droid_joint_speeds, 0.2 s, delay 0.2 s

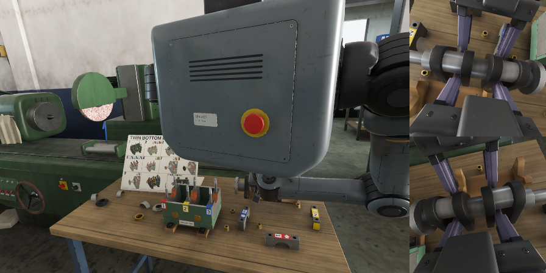R joints 31 13 -98 107 66 -78 20, 368 63 903, 62 16 -77, 26 -97 0, 62. L joints 82 10 -118 64 -72 38 -21, 422 78 907, -55 -15 -82, -27 96 0, 62. Torso joints 509. Base. Camera -423 -168 1370, 81 51 -28, 52 -85 -5

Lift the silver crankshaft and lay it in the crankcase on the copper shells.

[0.01, 0.00, -0.02, 0.00, 0.01, -0.01, 0.00, 0.44, 0.00, 0.00, 0.00, 0.01, 0.00, 0.00, 0.00, 0.44, 0.000, 0.000, 0.000, 0.00]
